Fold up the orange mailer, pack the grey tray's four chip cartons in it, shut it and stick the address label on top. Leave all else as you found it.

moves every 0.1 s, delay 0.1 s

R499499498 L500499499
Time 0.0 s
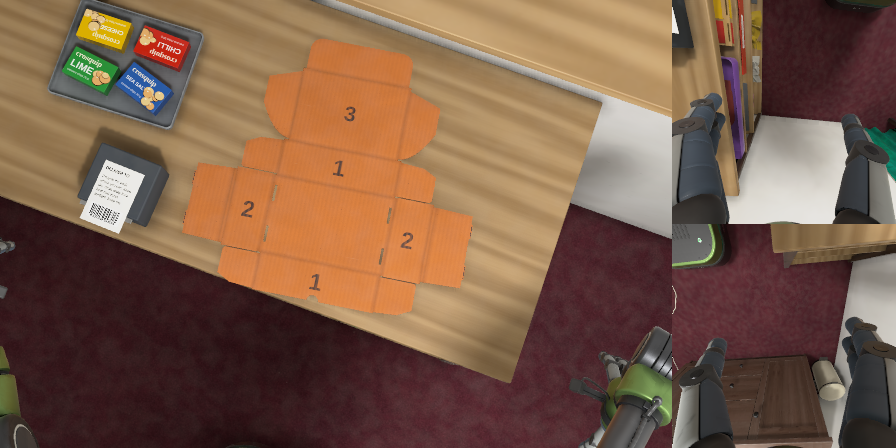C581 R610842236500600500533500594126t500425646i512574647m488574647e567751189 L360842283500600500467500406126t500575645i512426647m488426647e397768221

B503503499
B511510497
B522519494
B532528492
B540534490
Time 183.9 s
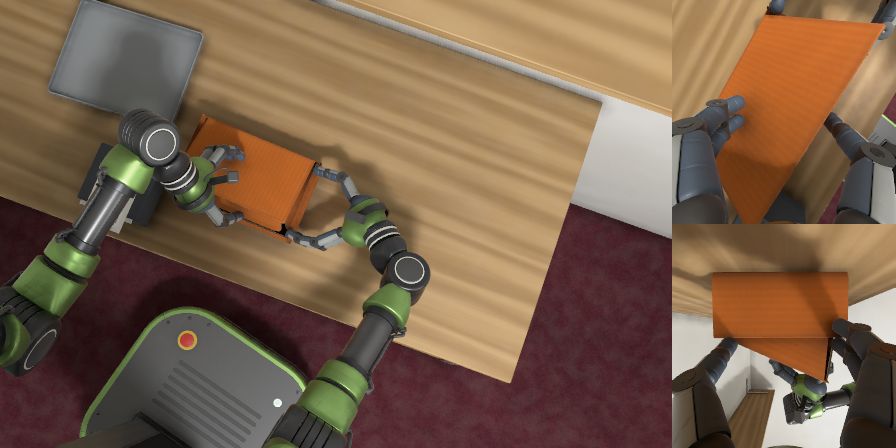C581 R492865321417543535465508407105t500438645i512560646m488561646e492801223 L460857328544589516506515401087t500552645i512451647m488447646e388805265

L495513473518511510500t500503500i500496500m500504501
Rm500486502 L491518475527512511500t500504500m500505501
L491521479530511512500
Ri500495502 L493523485527510514500m500508501
Rm500486503 L495524489522509514500m500509501
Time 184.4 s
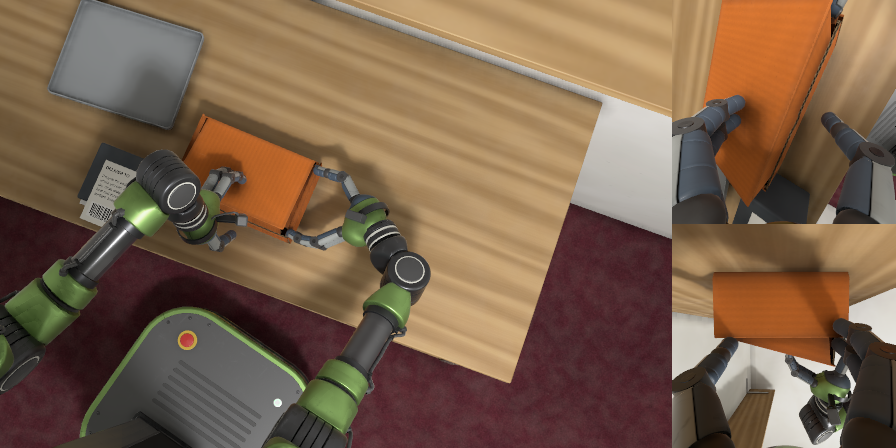C581 R492865322417543535465508407105t500439645i512560646m488561646e492801223 L458862318532589533488539409088t500551646i512450647m488444646e381805256

L497523493516509513500m500509501
L498522495510508511500m500509501
Rt500506502m500486502 L499516498505506508500
L500510500m500507500
Rm500485502 L501504501
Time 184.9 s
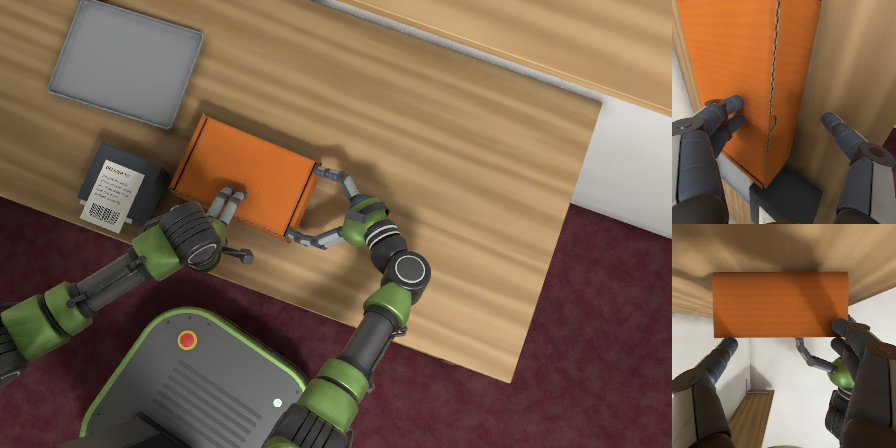C581 R492865322417544534466508406105t500438645i512560647m488561647e492801223 L456871315522583551469555423086t500552646i512449647m488449647e377804255

Rt500505501i500498501m500490502 Li500501500
Rt500506501i500497501m500494501
Rt500510501i500494501m500493501
R498514498t500514501i500490501m500489501 L501499501
R498508498499500497500t500513501m500489501 L501491500i500502501
R500501497499499497500t500511501i500491501m500490501 L499482496
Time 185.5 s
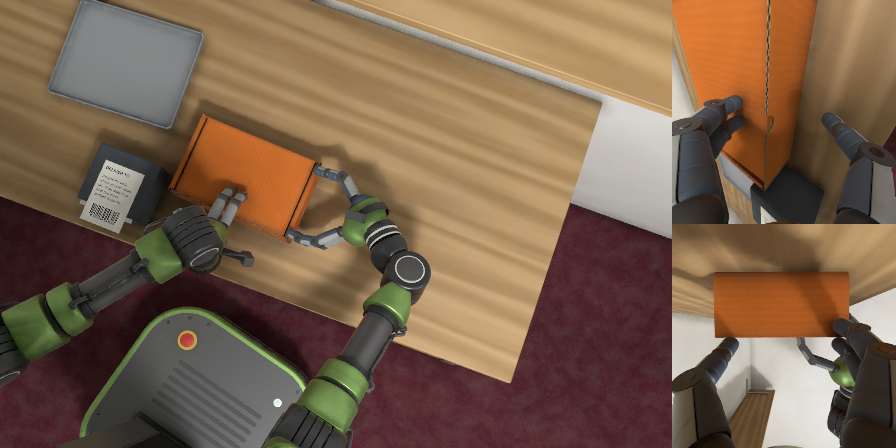C581 R492865322417544534465508407105t500439645i512561647m488561646e492801223 L456871315522583552468556424086t500552646i512448646m488450646e377804256

R503494496t500508501i500493501m500492501 L496474489i500501500
R509485494t500504501i500499500m500496501 L490475478503499502500t500494500i500506500m500507500
R521474489t500497499i500504499m500503499 L480486464514497505500t500488500i500511500m500512500
R532471485502497495500t500504499i500496499m500495499 L471496456525495507500t500488500i500512500m500512500
R537483483507489485500t500510499i500490499m500490499 L466499455533496503500t500488500i500511500m500512500
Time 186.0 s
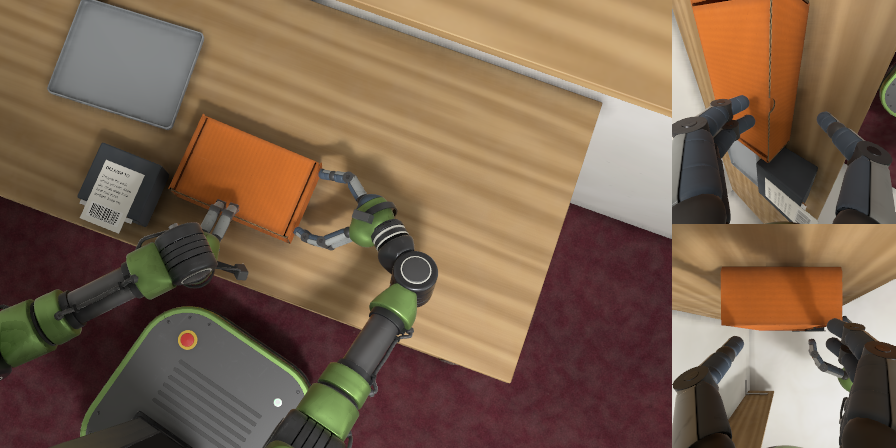C581 R497860320418546533466508406094t500444646i512555647m488556647e491802219 L452863307517580558467560427067t500544646i512456647m488462647e371804254

R538496484513481475500t500512500i500489500m500488500 L468493462535498496500t500488500i500512500m500512500
R539504487517476469500t500512500i500488500m500488500 L472486469533501488500t500488500i500512500m500512500
R541505489519474467500t500512500i500488500m500488500 L477481475530505482500t500488500i500512500m500506500
R542503489519474467500t500512500i500488500m500488500 L481477478526508477500t500494500i500507500m500504500
R544500490520474468500t500512500i500488500m500488500 L486478482520509477500t500495500i500506500m500502500
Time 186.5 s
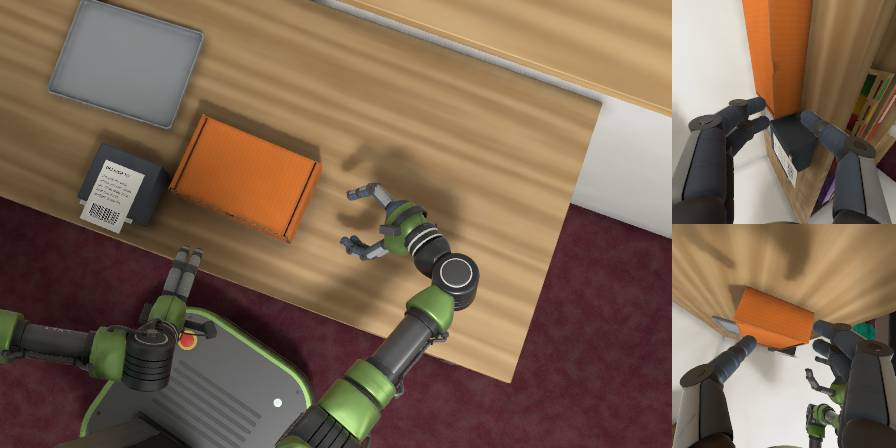C581 R514859313432569524502534406059t500462645i512538647m488538646e497800222 L440858294523542588477590463034t500526646i512474647m488477647e351798267

R546496490521473469500t500512500i500488500m500488500 L492485488512507483500t500497499i500502499m500503499
R547493492523473470500t500512500i500488500m500488500 L497493494t500491497i500507498m500507498
R547490493524472471500t500512500i500488500m500488500 Lt500498499i500502499m500502499
R546487494524472472500t500502500i500498500m500498500 Lt500494499i500505499m500504499
R545483494525472473500t500510497i500491498m500492498 Lt500503502i500499501m500497501
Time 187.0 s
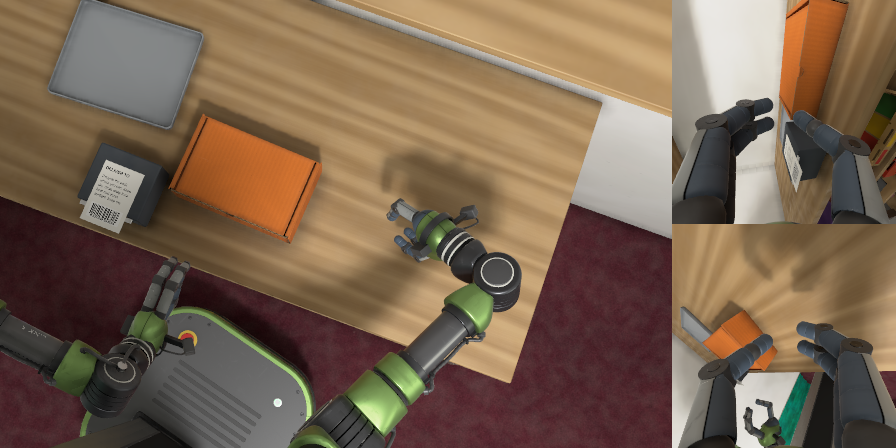C581 R534857310458586528554548431023t500480646i512521647m488521647e504797225 L437852290536524590492597478021t500519644i512480646m488482646e347794282

R539483495522475477500t500504500i500495500m500495500
R524488497515483485500 L499500499t500504501
R511494499t500501500i500498500m500499500
Rt500513494i500489496m500490496
Rt500499500i500499500m500499500
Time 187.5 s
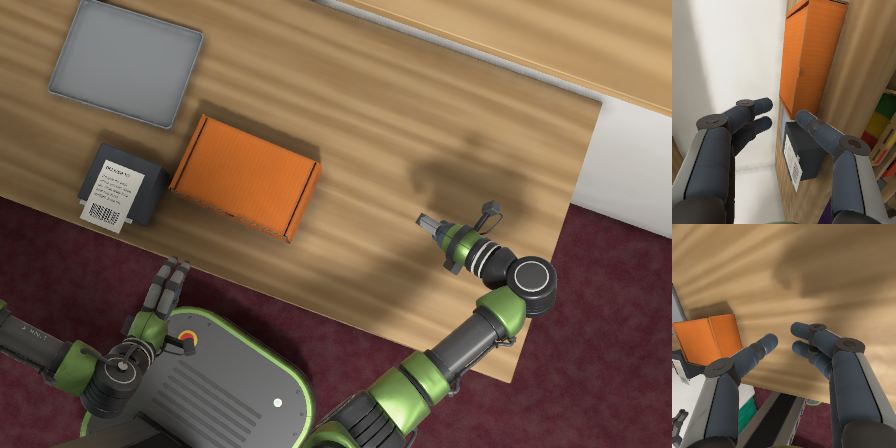C581 R546852309471587539581544461013t500485645i512515646m488515646e511794227 L438852290536524590492597478026t500522645i512479647m488480646e347794282

Rt500496502
hold
hold
hold
L498499497
hold
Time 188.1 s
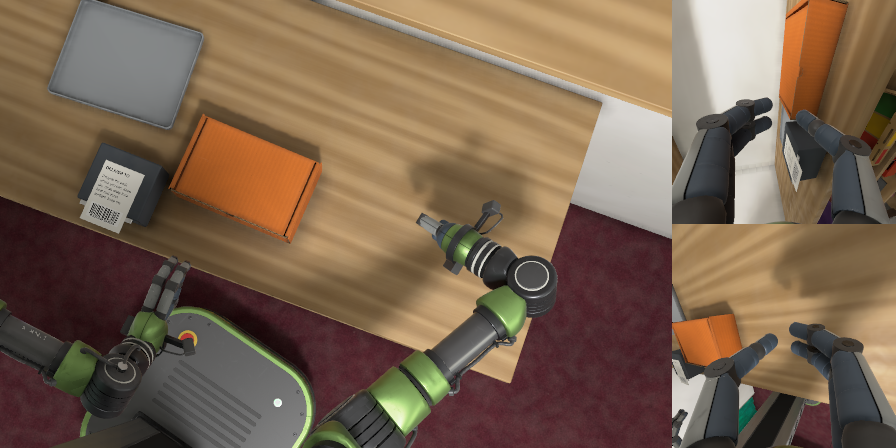C581 R546852309471587539581544461013t500484645i512514646m488515646e511794227 L437852290536524590492597478026t500522645i512479647m488480646e347794282

L498499497
hold
hold
hold
B499503500
B495513500
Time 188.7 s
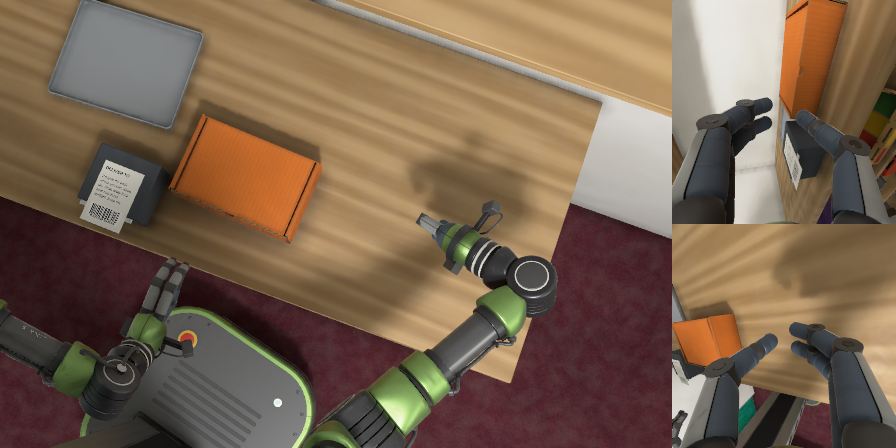C581 R546852309471587539581544461013t500484645i512514646m488515646e511794227 L437852289536524590492597478026t500522645i512479647m488480646e347794283

B490528500
B485542500
B482551500
B479556500
B479556500
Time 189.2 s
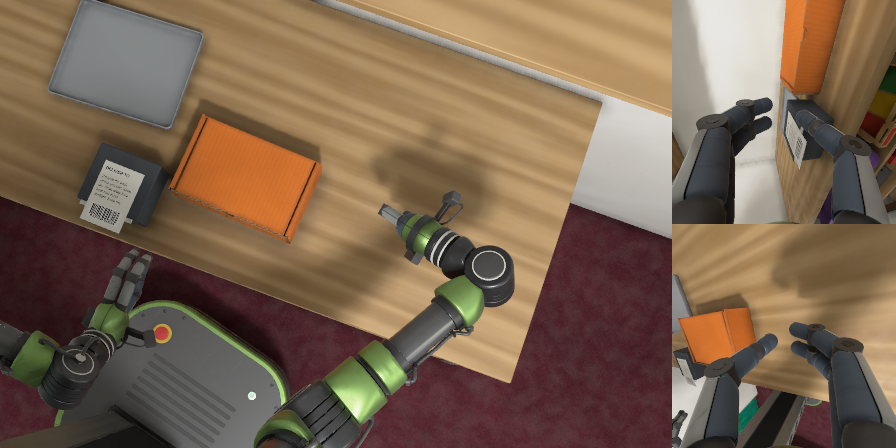C581 R527852314471587539581544461013t500484645i512514646m488515646e495794231 L418852294536524590492597478026t500522645i512479647m488480646e331794287

B481552500
L503499498 B485543501
B489530501
B495515500
hold
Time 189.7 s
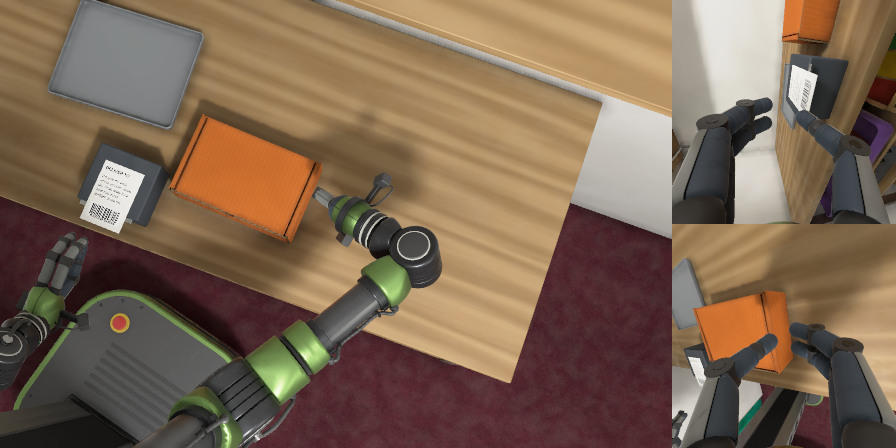C581 R503852320471588539581544461013t500484645i512514646m488515646e470794237 L393852300536524590492597478026t500522645i512479647m488480646e306794293

hold
hold
hold
hold
hold
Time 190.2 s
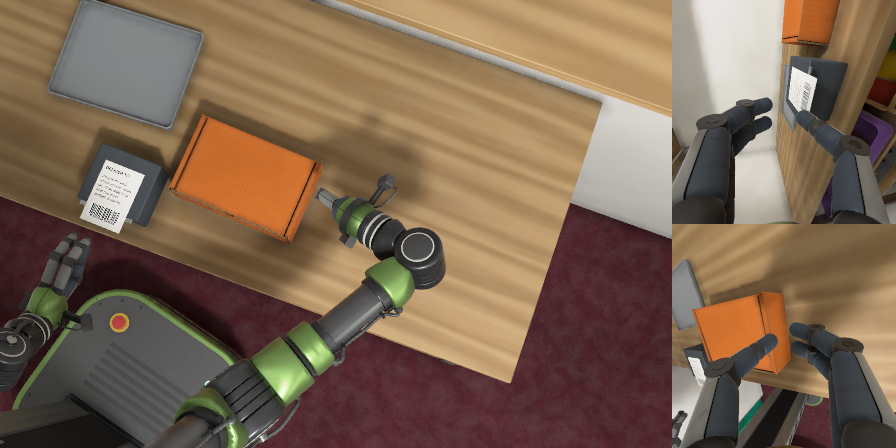C581 R505852320471587539581544461013t500484645i512514646m488515646e469794238 L395852300536524590491597478026t500522645i512479647m488480646e305794293

hold
hold
hold
L504517505503500499500
L506533511506500498500
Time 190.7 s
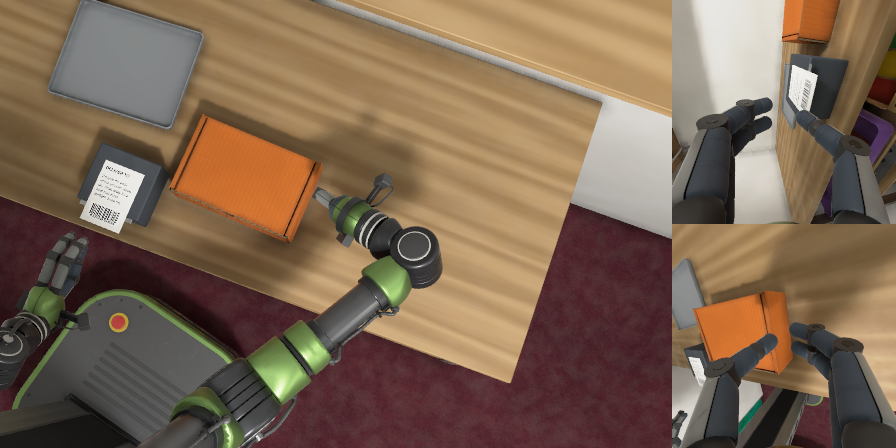C581 R504852320471587539581544461013t500484645i512514646m488515646e469794238 L395852300536524590492597478026t500522645i512479647m488479646e305794293

L507540517
L507534518504501499500
L507520518
L507510517
L507502516
